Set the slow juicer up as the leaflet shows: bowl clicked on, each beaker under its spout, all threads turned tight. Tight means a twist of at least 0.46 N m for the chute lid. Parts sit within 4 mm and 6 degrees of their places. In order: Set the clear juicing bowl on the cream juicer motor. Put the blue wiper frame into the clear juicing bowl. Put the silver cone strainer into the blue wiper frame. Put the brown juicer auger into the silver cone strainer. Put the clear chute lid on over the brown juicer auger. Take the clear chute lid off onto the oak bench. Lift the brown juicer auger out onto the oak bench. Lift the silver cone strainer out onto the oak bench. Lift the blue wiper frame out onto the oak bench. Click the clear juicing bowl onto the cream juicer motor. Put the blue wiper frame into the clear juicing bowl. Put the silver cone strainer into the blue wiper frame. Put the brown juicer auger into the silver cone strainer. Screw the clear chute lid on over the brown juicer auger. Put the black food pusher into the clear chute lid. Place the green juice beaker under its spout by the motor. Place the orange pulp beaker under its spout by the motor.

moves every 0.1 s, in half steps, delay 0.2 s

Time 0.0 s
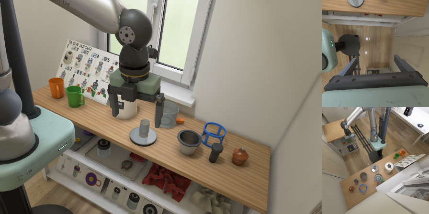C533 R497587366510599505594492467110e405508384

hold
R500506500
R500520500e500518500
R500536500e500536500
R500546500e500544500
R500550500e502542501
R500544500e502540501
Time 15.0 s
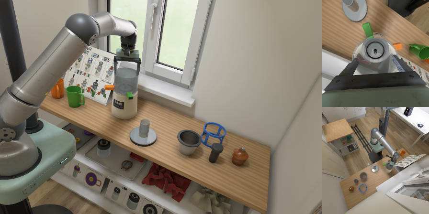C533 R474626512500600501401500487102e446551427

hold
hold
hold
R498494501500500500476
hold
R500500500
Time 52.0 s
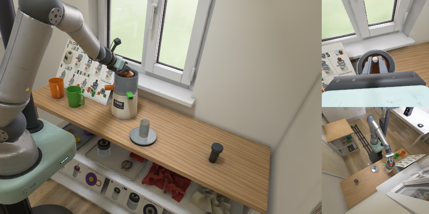C533 R476617513552554567579500439017e430533402

R500522500
R500512500
hold
hold
R500506500499500502528
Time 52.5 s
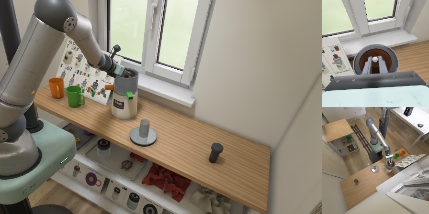C533 R475624513552553567579500439017e437536404

R500504500
hold
R500498500
hold
hold
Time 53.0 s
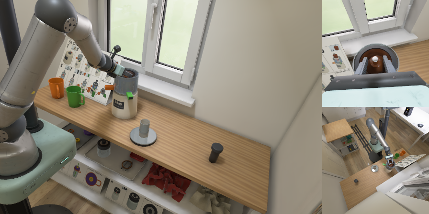C533 R475625513551554567579500439045e437537404

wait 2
R497478495
R495458488
R505456474498502501500
R523470461495506505504
R529482456490514508500
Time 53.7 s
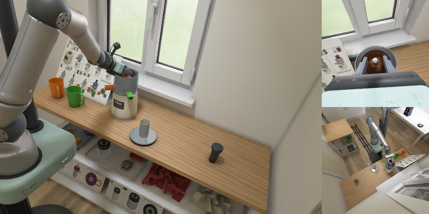C533 R475620512551554567579500439045e431534402

R528490458487518511500
R525492461488518513500
R531494457486520513508
R539506442480528519500e521504483
R547520428478536529508e547510480
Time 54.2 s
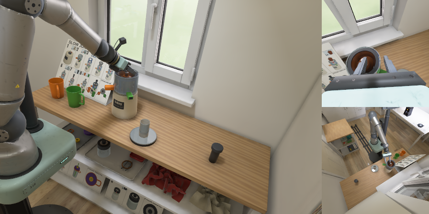C533 R482615501554564555571501430049e418529399

R546540423478540535500
R537556433479540538508
R535568441481540538500
R534574445483542539506
R528578450487542540500
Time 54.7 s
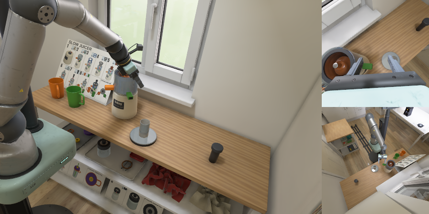C533 R493622483546585524544501410073e430532396

R525580453491540539500
R524580457496540538500
R523580461498538539500
R522572465498528529500
R520560472500516515500
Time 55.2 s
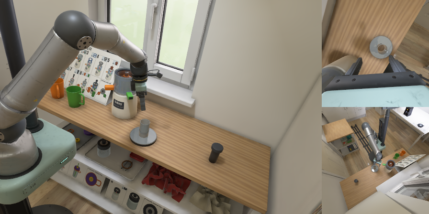C533 R501644469515599502506501400079e453545397

R511534484500506506500
R504512493499502502500
hold
R499500502
hold
